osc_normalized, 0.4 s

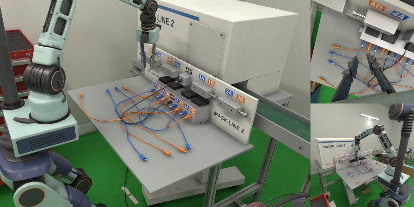R 539 140 191, 8 5 -100, 61 -79 0, 29. Base. Camera -151 -991 696, 48 73 -48, 85 -53 5

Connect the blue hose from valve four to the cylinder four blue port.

[-0.223, 0.398, -0.010, -0.003, 0.002, 0.442, 0.57, 0.000, 0.000, 0.000]
